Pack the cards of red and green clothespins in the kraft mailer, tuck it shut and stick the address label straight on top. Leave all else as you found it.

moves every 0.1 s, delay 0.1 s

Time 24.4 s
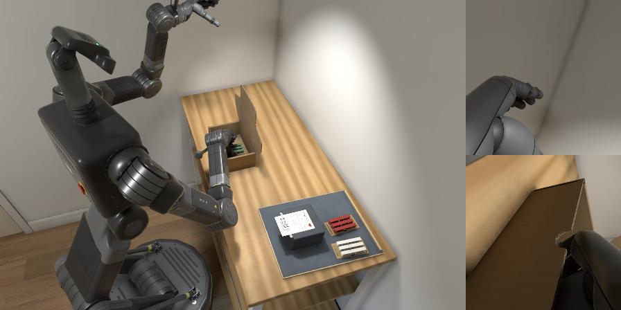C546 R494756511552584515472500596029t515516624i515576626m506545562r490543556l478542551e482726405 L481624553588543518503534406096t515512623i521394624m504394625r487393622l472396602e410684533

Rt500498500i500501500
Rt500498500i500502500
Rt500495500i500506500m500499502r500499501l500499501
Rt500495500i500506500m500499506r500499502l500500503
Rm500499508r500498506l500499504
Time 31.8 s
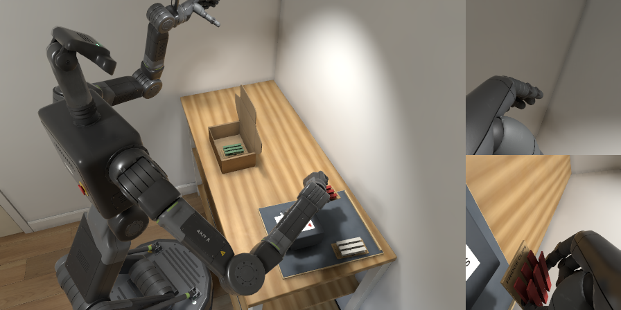C546 R569730431563576519471500596027t515517624i515575625m506543566r490541558l479540553e497695341 L481624553588543519503534406096t515512623i521394624m504394625r487393622l472396602e409685533

R444500524500500501500m500501498r499501499
R444502524
R444504524
R445504525m500501499r500501499l500501499e488528512
R445504526e487534519
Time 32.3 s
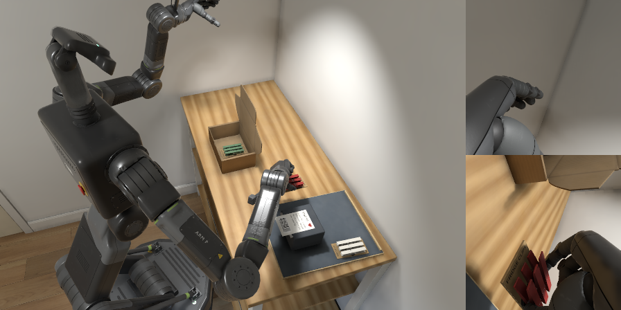C546 R539731445562576518471500596027t515517624i515575625m506544563r490542557l478541552e493702342 L481624553588543519503534406096t515512623i521394624m504394625r487393622l472396602e409684533

R446502529
R448501531
R450500534
R454499536
R458498539
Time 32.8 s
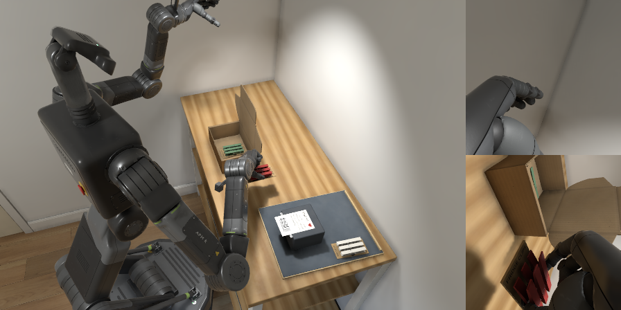C546 R515732459562576518471500596028t515517624i515575625m506545563r490542556l478542551e488717354 L481624553588543519503534406096t515512623i521394624m504394625r487393622l472396602e410684533

R461497542
R465497545501500499500e483523557
R469497548e483517559
R474498552e484511559
R480499553500500499500e487503557
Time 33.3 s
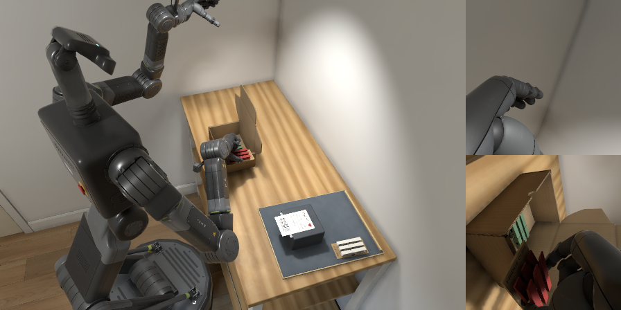C546 R496731484563576519472500596028t515517624i515575625m506545563r490542556l478542551e480730388 L481624553588543519503534406096t515512623i521394624m504394625r487393622l472396602e410684533

R485500552e491498551
R489502548501500499500e505488543
R493502539e516482531
R497502527e514484522
R499501514e506492512
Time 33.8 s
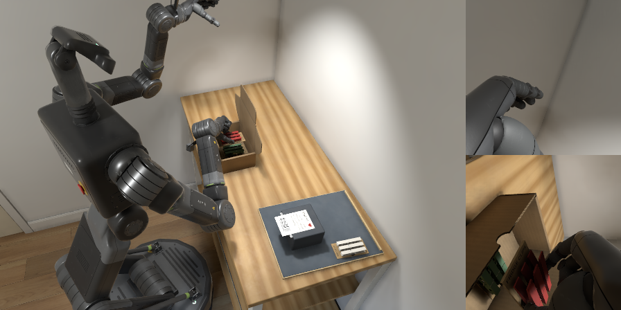C546 R491732507564574518472500596028t515517624i515575625m506545563r490542556l478542551e481726406 L481624554588543519503534406096t515512623i521394624m504394625r487393622l472396602e410684533

R499500505e501497505
Re501499501
hold
hold
hold
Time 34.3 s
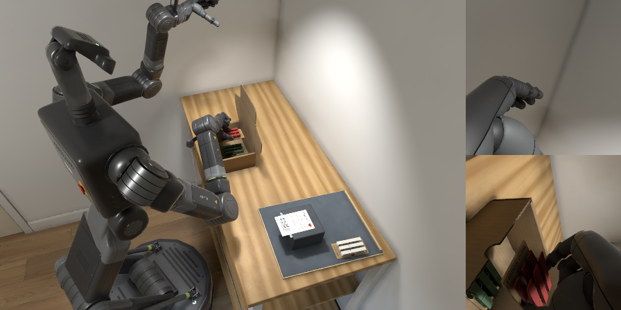C546 R490733511564575519472500596028t515517624i515575625m506545563r490542556l478542551e483724409 L481624553588543518503534406096t515512623i521394624m504394625r487393622l472396602e410684533

hold
R501499498
hold
R501500498
hold
R500499499
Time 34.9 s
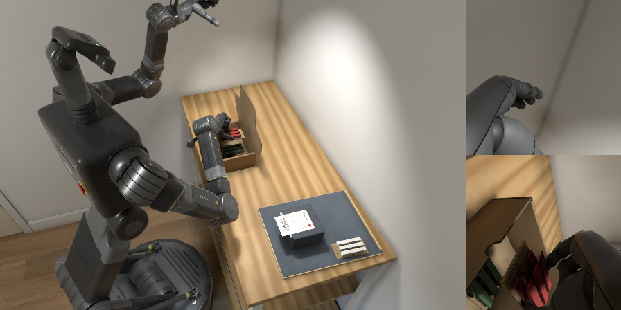C546 R491733511564575519472500596028t515517624i515575625m506545563r490542556l478542551e483724409 L481624553588543518503534406096t515512623i521394624m504394625r487393622l472396602e410684533

R500498499500501499500t502518497r500501500
R500501499
R503513500500500500500
R507525501
R508531500
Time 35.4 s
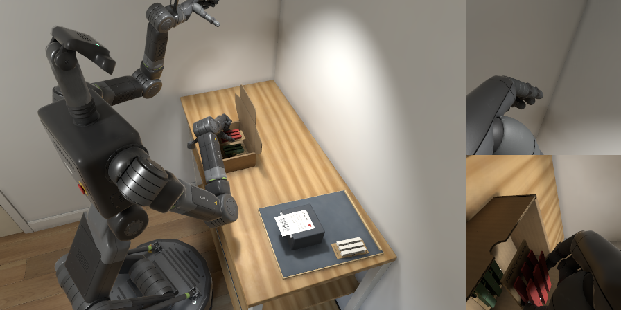C546 R492738511564574519472500596028t516518624i515576625m506545563r490543556l478542551e482725407 L481624553588543518503534406096t515512623i521394624m504394625r487393622l472396602e410684533

R505530499
R502524499
R500518499
R499510500
R499505499t501513498i501486498
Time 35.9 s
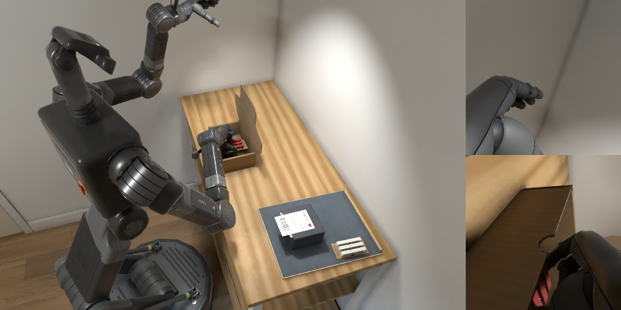C546 R494749511564574519472500596028t516518624i515576625m506545563r490543556l478542551e480727404 L481624553588543518503534406096t515512623i521394624m504394625r487393622l472396602e410684533

R499502499t500504500i500495500
R500501499t500499500i500501500
Rt500499500i500501500
Rt500499500i500502500
Rt500498500i500502500
Rt500494500i500505500m500499502r500499501l500499501
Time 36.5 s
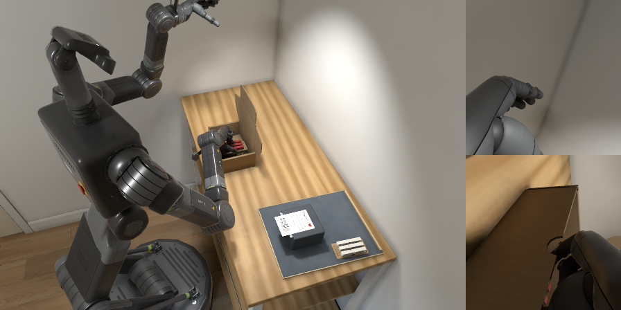C546 R494750511564574519472500596031t516515625i515578626m506545563r490543556l478542551e480728404 L481624553588543518503534406096t515512623i521394624m504394625r487393622l472396602e410684533

Ri500506500m500499506r500500503l501498504
Rt499496500r500499504l500499503
Rm500500506r500497504l501498505
R499494499m500500506r500498505
R499484499r500499505l500500503
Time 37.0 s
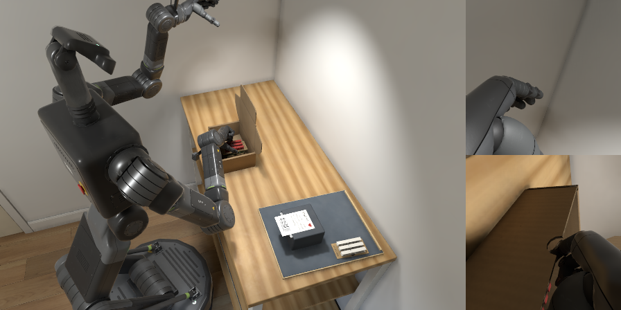C546 R494750511564574519472500596040t515509625i515584626m506544570r490540561l479540556e480728404 L481624553588543518503534406096t515512623i521394624m504394625r487393622l472396602e410684533

R499474499m500500503l500500502
R498468498r500500502l500500502
R497464498
R496462498r500500501
R497465499
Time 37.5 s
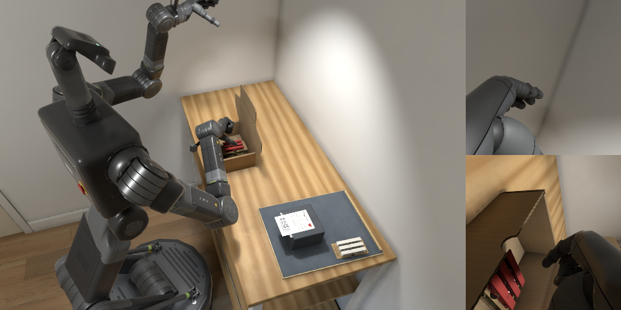C546 R493736511564574519472500596040t515509625i515584626m506544574r490540566l478539559e482725407 L481624553588543518503534406096t515512623i521394624m504394625r487393622l472396602e410684533

R498474499
R500485499
R500493499
R500497499
hold
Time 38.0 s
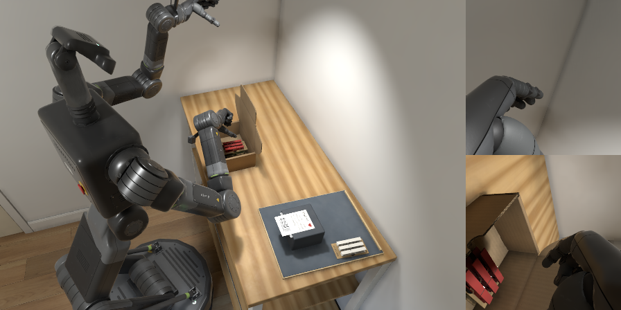C546 R492727511564574519472500596040t515509625i515584626m506544574r490540566l478539559e485722411 L481624553588543518503534406096t515512623i521394624m504394625r487393622l472396602e410684533

hold
B500501499
B500508489
B500521472
B500535454
B500544443
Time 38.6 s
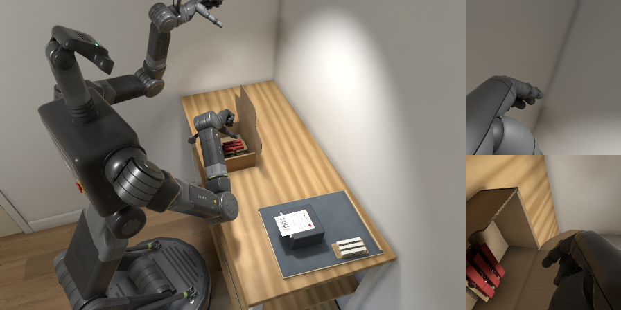C546 R494727508565575514479499598040t515509625i515584626m506544574r490540566l478539559e478722410 L486624551589543512496534406096t515512623i521394624m504394625r487393622l472396602e412684538

B500545441
B500539449
B500527464
B500512484
hold
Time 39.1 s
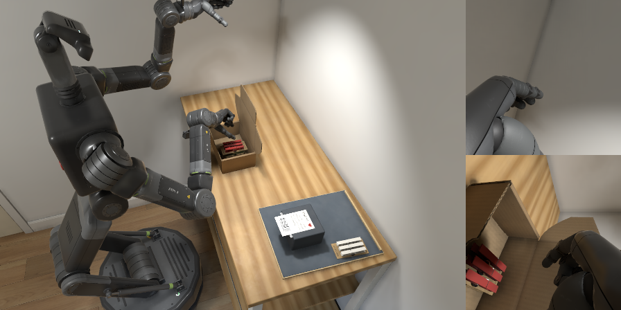C546 R493727509567574504494500600040t515509625i515584626m506544574r490540566l478539559e465722411 L492624553590543498482534407096t515512623i521394624m504394625r487393622l472396602e418684547

hold
hold
hold
hold
hold
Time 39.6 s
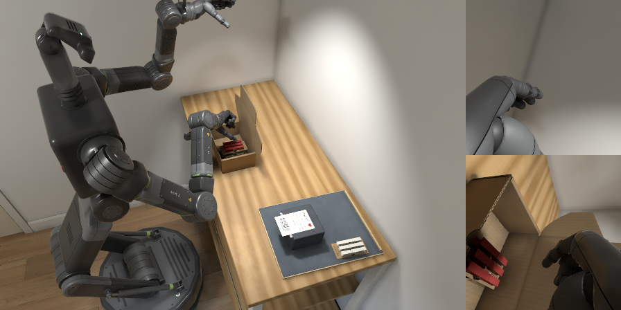C546 R494727507567574504494500600040t515509625i515584626m506544574r490540566l478539559e465722411 L492624551590543499483534408096t515512623i521394624m504394625r487393622l472396602e418684547

hold
hold
R505495488507505508500t500502500i500498500e503500488 L504510490505504504500t500498501i500502501m500503500r500503500l500502501
R509492478513510516500t500507500i500493500e501504477 L507521483509508509500t500492501i500508501m500508500r500509500l500506503
R511491471517513521500t500511500i500489500 L509528479511511511500t500489501i500511501m500512500r500512500l500508504
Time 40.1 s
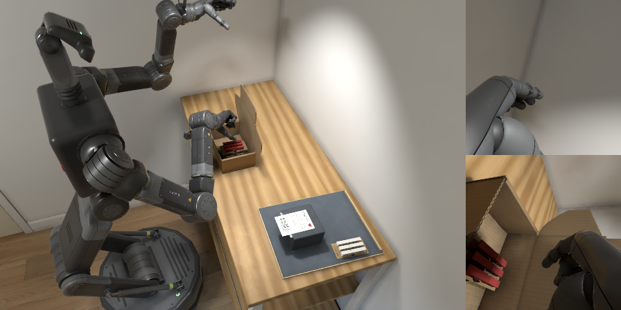C546 R496726504559580507501491600036t515512625i515582626m506544574r490540566l478539559e465722407 L494629549588548497476538411096t515509624i521398625m504398625r487397622l472398604e417686548

R509492470517513522500t500510500i500489500 L510527478512511511500t500488500i500512500m500512500r500512500
R507491470517513521500t500510500i500488500 L510528479512511511500t500488500i500511500m500512500r500512500l500505502
R506491470517513521500t500509500i500493500e491507472 L509528480512511511500t500488500i500511500m500512500r500512500l500508503
R505492470516513521500t500504500i500495500e489507472 L509528480511511511500t500486500i500512500m500512500r500512500l500512503
R506493470516513521500i500497499e485508474 L509527480511511511500t500488500i500511500m500512500r500512500l500515502
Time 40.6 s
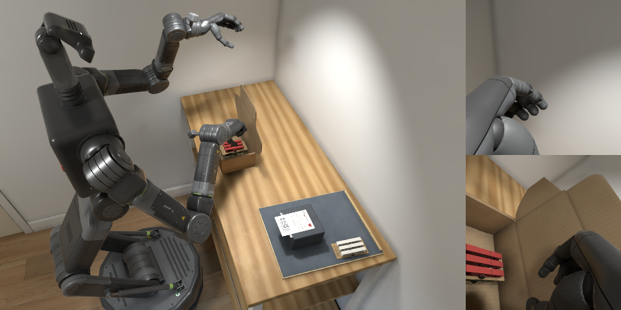C546 R498723491532592522528469591015t515526625i515567626m506544574r490540566l478539559e461727396 L498643539577563493454548425060t515491624i521416626m504416625r488416622l472409608e414690549

R506493471517514521500t500504499i500493499r500500499e481510477 L510528479511511511500t500490500i500512500m500512500r500512500l500513500
R507493471517514521500t500502500i500499500r499500500e480509479 L510528479512511511500t500491500i500512500m500512500r500512500l500510500
R508494471516513521500r500500501e480509482 L510528479512511511500t500491500i500508500m500507500r500505500l500511500
R511494471516513521500r500500501 L509527480511511511500t500492500i500506500m500505500r500505500l500505500
R514494473516513521500 L509528480511511511500t500497499i500504499r500504500l500505500
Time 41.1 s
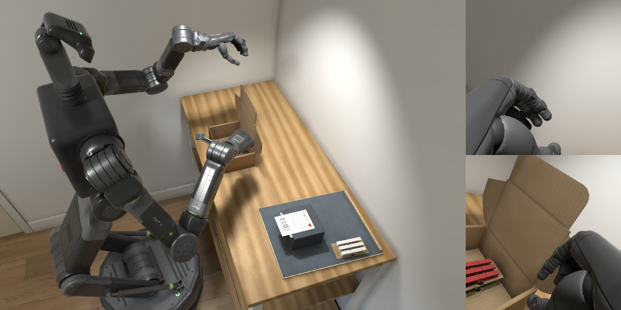C546 R501720477506589545560461569011t515528625i515564626m506544574r490540566l478539559e451731384 L503658529562578494432550447027t515475624i521433626m504432625r488432622l472430610e413692549

R517494474517513521500 L509528479511511511500t501486495i500511497m500507498r500503500
R522495476517513521500 L510529479512511511500t500499500i500501500m500501500
R526495478516513520500 L510528479511511511500t501490498i500504499m500502499
R530494480516513520500 L509527480511510510500t499506503i500495502m500498501
R532496482515512519500 L508525481510510509500t499504502i500497501
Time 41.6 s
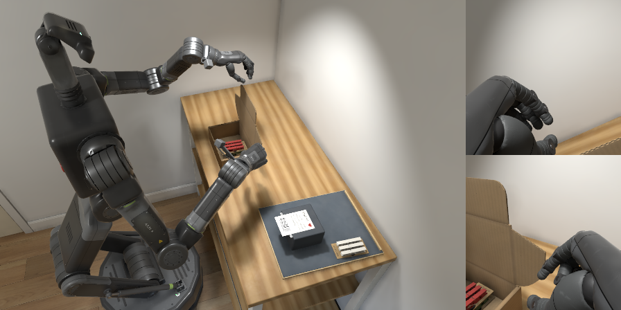C546 R511717465490571570586471542011t515528625i515565626m506544574r490540566l478539559e444734380 L508673518545589501415543471011t516465622i521440624m504437625r488435622l472433610e415692547

R527497487512509514500 L506519486508507507500
R518497493507506509500 L504511491505505505500t500502500i500499500
R508497497503503504500 L501505496
R502497499501501501500 L498501499501501501500
hold
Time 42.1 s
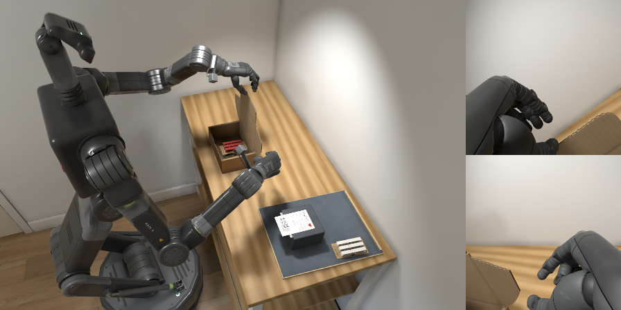C546 R521715460487557581595483528011t515528625i515565626m506544574r490540566l478539559e445734383 L510681513537593507409537484020t515471624i521436625m504435625r488435622l472433610e418691544

hold
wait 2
R498499501
R497499502 L498498501
hold
hold
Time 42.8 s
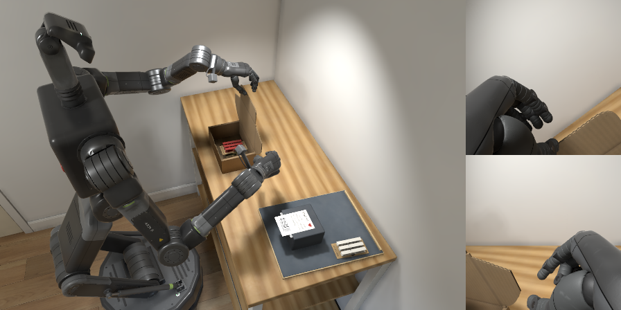C546 R521715461487557581595483528011t515528625i515565626m506544574r490540566l478539559e445734383 L510681513537593507409537484020t515471624i521436625m504435625r488435622l472433610e418691545

hold
L499510500t500499500i500501500m500501500r500501500l500501500e495504502
L499521499
L498525500
L498520500t500498500i500503500m500503500r500503500l500504500
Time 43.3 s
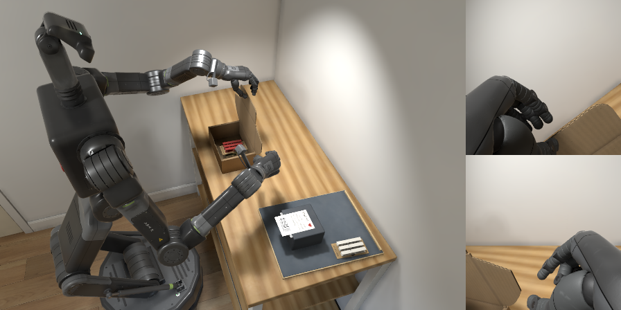C546 R521715461487557581595482528011t515528625i515565626m506544574r490540566l478539559e445734383 L510687513537593507409537484018t515470624i521437625m504436625r488436622l472434610e416692545

L498514500t500495500i500505500m500505500r500505500l500506500
L498509500i500505500m500505500r500505500l500506500
L499503500t500496500i500506500m500505500r500505500l500506500
Lt500496500i500506500m500505500r500505500l500506500
Lt500496500i500506500m500505500r500505500l500506500
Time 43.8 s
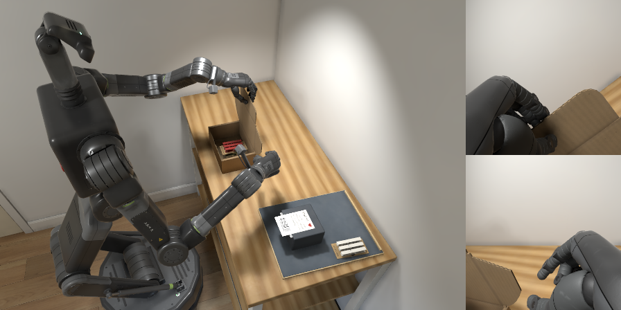C546 R521715461487557581595483528011t515528625i515565626m506544574r490540566l478539559e445734383 L510692513537593507409537484006t515465624i521444626m504443626r488442622l472442610e414697545

Lt500495500i500505500m500506500r500505500
Lt500496498i500503498m500501499r500507500l500505500
L495500499501500496500t501488495i499508496m500501498
L489503497503500489500t502480492i499511495m500502498
L483504496505500483500t503479492m500503498r501504498l502502499
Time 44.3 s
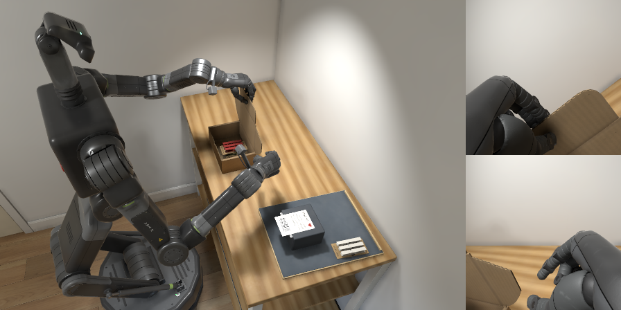C546 R521715461487557581595483528011t515528625i515565626m506544574r490540566l478539559e445734383 L509693513540591508410541484000t515462624i521448625m504448624r487450622l471448610e413697545

L481505495506500481500t502480492
L482506495506499481500i499511495m500503498r501505498l502503499
L483507496506499481500r501504498
L484507496506499480500e468527497
L485508496506500481500
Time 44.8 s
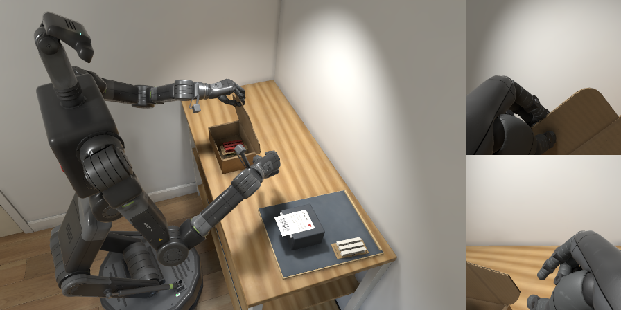C546 R521715461487557581595482528011t515528625i515565626m506544574r490540566l478539559e445734383 L501694511567573516428568490000t515461624i522447625m504448624r488450622l472448610e399710546

L487509497506500481500
L489510497506499480500
L491511498506499480500
L492511498505500480500
L492511499505500480500e472525471
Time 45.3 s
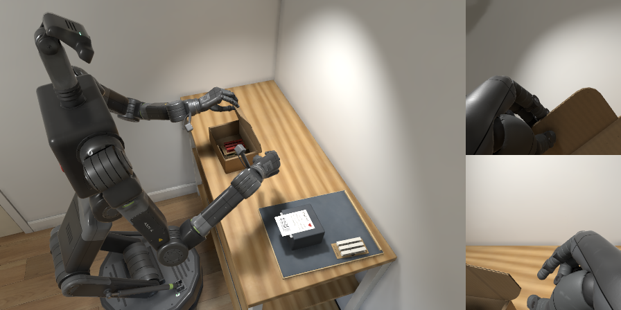C546 R521715461487557581594482528011t515528625i515565626m506544574r490540566l478539559e445734383 L496697509588542522457590499000t516461624i522446625m504448624r488450622l472448610e380726538

L493513499505499480500e476521473
L494513500506499480500e483514480
L496513500506500481500
L496514500506500481500
L497514500505501481500t501482493i498513495
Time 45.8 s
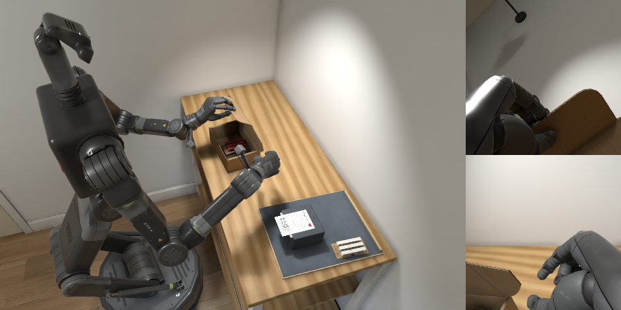C546 R521715461487557581595482528011t515528625i515565626m506544574r490540566l478539559e445734383 L493701509596512526485599507000t515461623i522446625m504448624r488450622l472448610e373732531

L497513500505501481500
L498512500504501482500
L497511499502500486500t501491497i500506498m500502500r500502499l500501499
L496509499499500492500t501500500i501500500m500500501r500501500l501500500
L495507498497500498500t500501500i501499500m500499500r500499500l500499500
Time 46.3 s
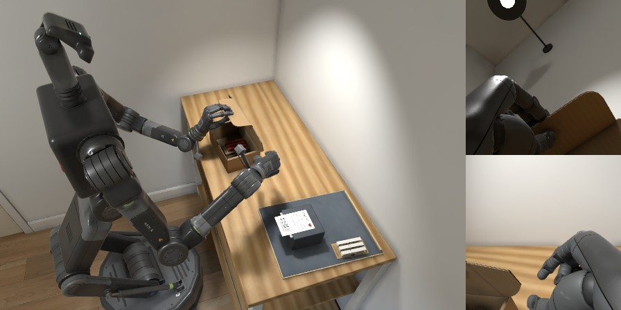C546 R521715461487557581595482528011t515528625i515565626m506544574r490540566l478539559e445734383 L491706508595484525513598514000t515461624i521447626m504447624r488449622l472448610e378730533

L495506498495500502500t500501500i500498500m500498499r500499500l500499500
L495506498494500504500t500502500i500498500m500498499r500498499l500498500
L495506498494499504500t500502500i500497500m500497500r500498499l500497500
L496506498494499504500t500504500i500495500m500496500r500496499l500497500
L496506498494499505500t500510500i500487499m500489500r501486499l500486499
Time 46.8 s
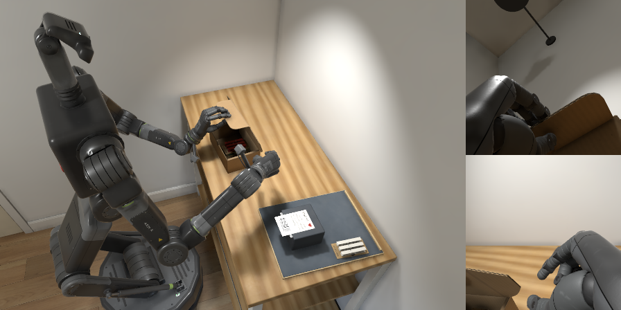C546 R521715461487557581595482528011t515528625i515565626m506544574r490540566l478539559e445734383 L489708507596489527509599506006t515464624i522442626m503443624r487444623l472443611e376731531

L497506499495500506500t500515500i499485499m501487499r501482499l501481498
L498507500497500507500t500513501i499488500m501481500r501480498l502479497
L498507500497500507500m501486499r501489498l502486497
L498507500497500507500t500503500m501491500r500498500l500497499
L498507500498500507500t500504500i500500499m500499501r499501501l499501501
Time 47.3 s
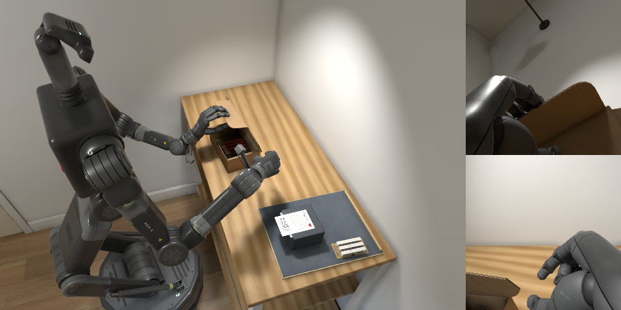C546 R521715461487557581595482528011t515528625i515565626m506544574r490540566l478539559e445734383 L488712506596502528498600500044t515480625i521422626m504420624r488421620l474418607e371733529

L499507501498500508500t500507500i500497499m500500501r499498501l499501502
R500500501 L499507501497500509500m499501501
L499507501496500511500r500498500l499498500e489506490
L500508501496500512500e488506487
L500508501496500513500m500503500e490506487
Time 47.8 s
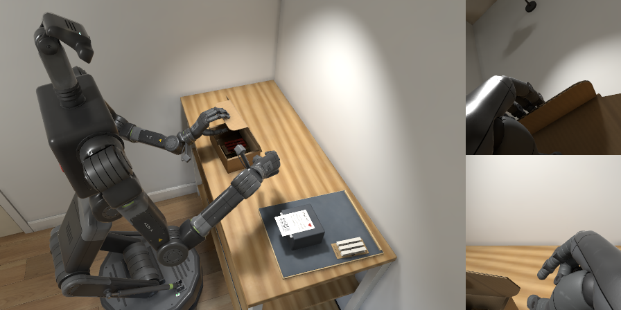C546 R521715461487557581595482528011t515528625i515565626m506544574r490540566l478539559e445734383 L487716506594520527481598495055t515487625i521417625m504417626r487417622l472417609e365736525

L501507501496499514500r500501500e493504488
L502508502495500515500i501503501m500504500e495504489
L504506502495500515500r500501500e500503492
L505506503495500514500i501504500m500505499r500501500
L506505503496500513500i500503500m500506499
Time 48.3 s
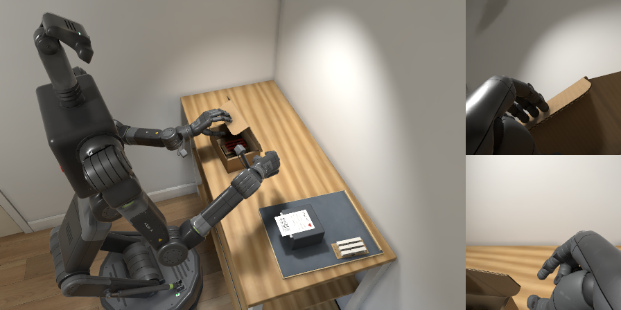C546 R520715461487557581595482528011t515528625i515565626m506544574r490540566l478539559e445734383 L487719506587541525460591489054t515487625i522419626m504417626r487418622l472417609e363737521

L507505503496500512500m501507499
L507505502497500511500i499499500
L506504502498500508500
L503502502499500505500
Lm500504500
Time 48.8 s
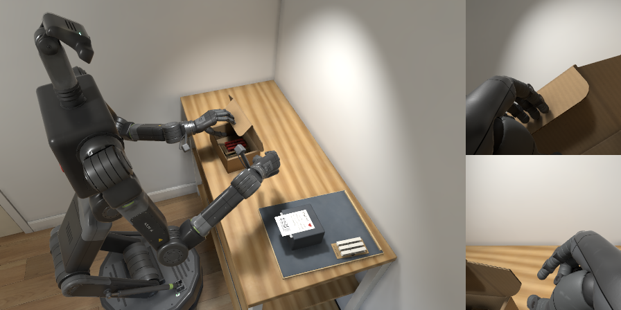C546 R521715461487557581595482528011t515528625i515565626m506544574r490540566l478539559e445734383 L489722506579556523446583485051t515487625i521420626m504421625r487419622l472417609e368736524

L501501501
Lm500502500
hold
Lm499501500
L499499501
L493491499m499500500
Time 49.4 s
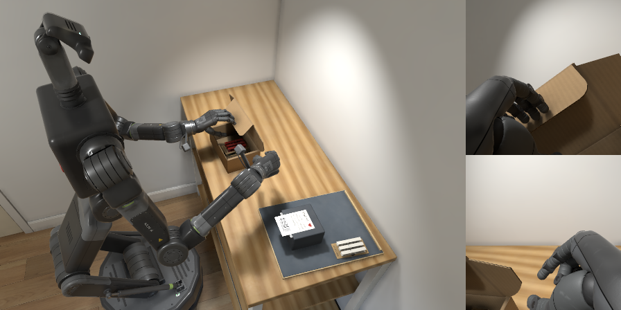C546 R521715461487557581595482528011t515528625i515565626m506544574r490540566l478539559e445734383 L489722506579557523445582485051t515487625i521420626m504422625r487419622l472417609e369736524

L487481498
L488472498
L491467500t500497500i500503500m501503500r500503500l500505500
L494465504499500500500t500492500i500509500m501500500r500508500l500510500e512492515
L493467510497501501500t500488500i500512500r500512500l500514500
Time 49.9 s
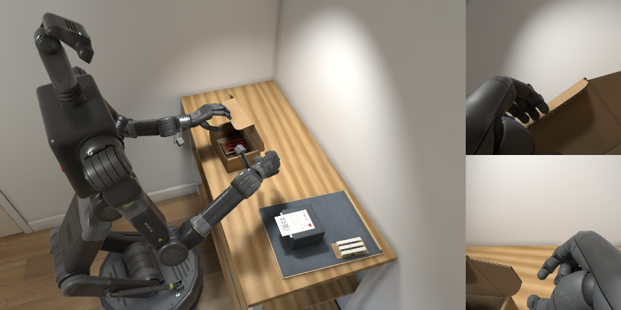C546 R521715461487557581595482528011t515528625i515565626m506544574r490540566l478539559e445734383 L485710506579557523445582484048t515486625i521422626m504422625r488421622l472420609e371734528

L487472520495503502500t500488500i500511500r500512500l500506500
L480478530493504503500t500496500r500505500l500505500
L476483540490505504500t500496500r500503500
L475486547487506505500t501496499i500503499m500502500e465462553
L479491550486508506500t500498500i500501500
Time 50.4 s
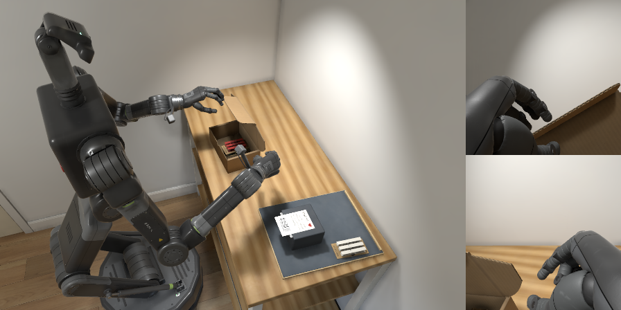C546 R521715461487557581595482528011t515528625i515565626m506544574r490540566l478539559e445734383 L477699519577563511439577479031t515474625i521435626m504421625r487433622l472432609e363722547

L484495552485508507500t500499500m500507500
L493501549483509508500i500499500m500512500
L500505545483509508500t500495499i500502499m499500500
L508509542483509508500t501487496i500506498m500499499
L512512538484508507500t500501500i500499500m500504500
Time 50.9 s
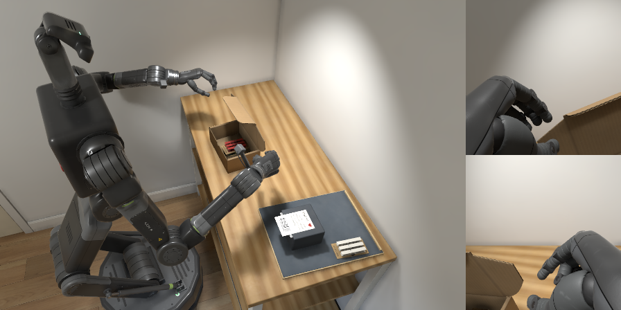C546 R520715461487557581595482528011t515528625i515565626m506544574r490540566l478539559e445734383 L472699542567572481426561470021t515469624i521437625m504428625r488434622l472432609e349696567

L514513532486507506500t500499500i500500501m500504500e507462518
L513512524488506505500t500494498i500503499m500504499e511470513
L513511520489505505500t500504501i500498500m500503500e515482508
L514511519489505505500e519499502
L516513518488506506500e524517496
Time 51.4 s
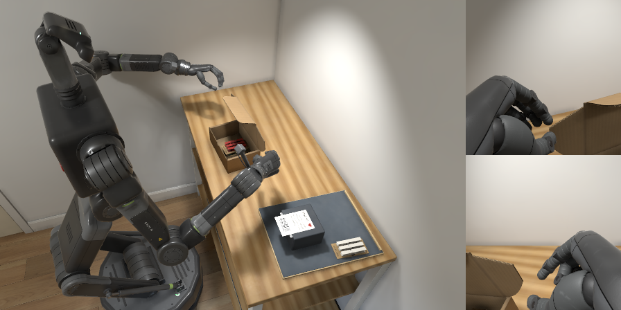C546 R521715461487557581595482528011t515528625i515565626m506544574r490540566l478539559e445734383 L479705556556572458417545467015t515466623i521437624m504434625r488434622l472432609e355684573

L518514518487507506500e530523493
L519515517485508506500
L518514517484508506500t500501500
L516512515484508507500
L511508512487507506500
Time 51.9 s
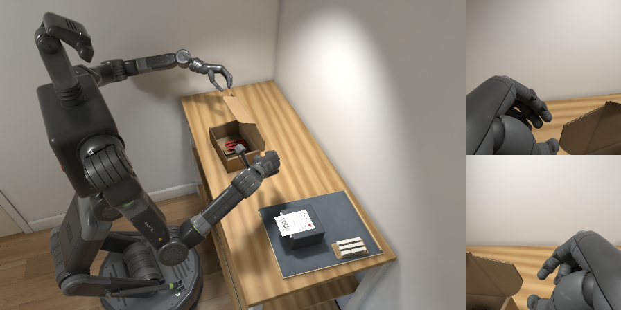C546 R521715461487557581595482528011t515528625i515565626m506544574r490540566l478539559e445734383 L487712564543565437410529469021t515471624i521435625m504435625r488434622l472432609e369693569

L507505508490505505500
L503502505494503503500
hold
L499499500
L499499499500500500500
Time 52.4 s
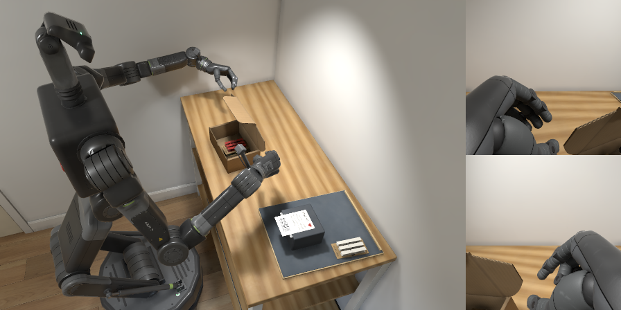C546 R521715461487557581595482528011t515528625i515565626m506544574r490540566l478539559e445734383 L490715567532557424405518473022t515472624i521435625m504435625r488434622l472432609e381694566

hold
Rt500502500 Lt500499500m500501500r500501500l500501500
R506499510500498501500 L502499490500497501500t500497499
R515498525499494503500 L505498478499492503500t500499500i500499500
R515498533499492503500 L506498471499492504500t500498500i501500500
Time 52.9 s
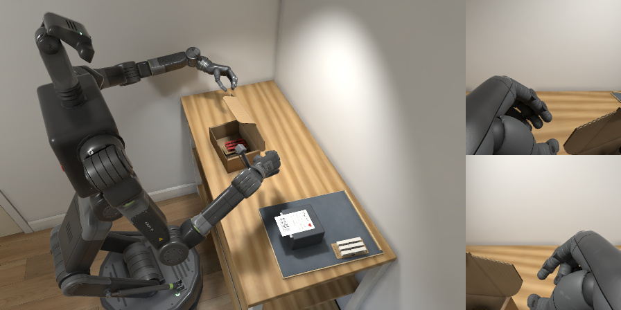C546 R522715464485557581594484529010t515529625i515565626m506544574r490540566l478539559e450732386 L491715565534557425406516470020t515470624i521435625m504436625r488435622l472433609e379695567

R508498532499494503500 L507499472499495502500t501493498i500503499m500501499
R499499527 L507499476t501488497i500506499m500503499
R494498522 L506499480500499500500t500503501i500500501m500500501e502497501
R491499519 L505498484t499507502i500498501m500499501
R491498517t500502500i500498500 L504498489t499506502i500498501m500500501r500501500l500501500
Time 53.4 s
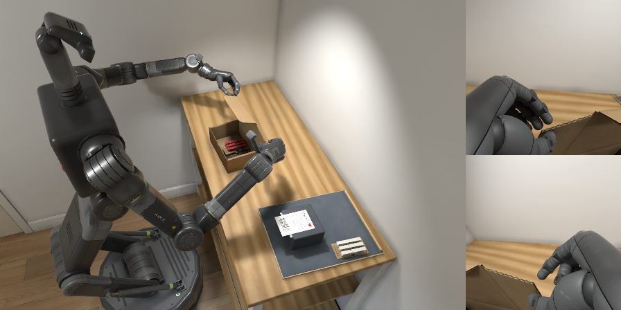C546 R525715477477557579592487536010t515530625i515565626m506544574r490540566l478539559e456730394 L494715554537557427408513464010t516463623i521438625m504437625r488435622l472433609e377694567

R493499513t500506500i500494500 L502499493t500497500i500505500m500505500r500505500l500505500
R496499509 Lt500495500i500505500r500505500
Rt500506500i501494500 Lt500495500i500506500m500506500r500505500l500505500
R499499501t500506500i501494500 Lt500496500i500505500m500505500r500505500l500505500
Rt500506500i501494500 Lt500496500i500505500m500505500r500505500l500504500
